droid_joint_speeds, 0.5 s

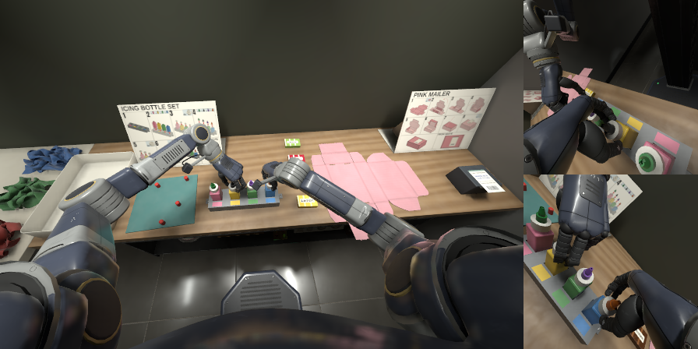R joints 43 40 -87 103 19 -72 36, 475 -67 117, 0 -1 -100, 95 32 -1, 35, tips 14 21 124, 24 71 126, 6 71 126, -10 43 56, -22 42 51. L joints 29 64 -83 64 100 -83 -89, 474 83 116, 0 1 -100, 50 87 1, 35, tips 15 -21 124, 24 -71 125, 7 -71 126, -10 -43 56, -22 -42 51. Torso joints 721. Base. Camera 106 -5 711, 57 -4 -82, -7 -100 0

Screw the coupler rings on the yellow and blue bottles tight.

[-0.02, 0.54, -0.03, -0.52, 1.89, 0.39, -2.37, 0.57, 0.002, -0.001, 0.000, 0.000, 0.006, 0.000, 0.000, 0.004, 0.000, -0.002, -0.001, 0.015, 0.000, -0.003, 0.014, 0.62, -0.32, -0.20, 0.90, -1.04, 0.78, 2.07, 0.56, 0.000, 0.000, 0.000, 0.000, -0.003, 0.000, 0.000, -0.005, 0.000, 0.002, 0.002, 0.017, 0.001, 0.004, 0.011, -0.003, 0.000, 0.000, 0.000]
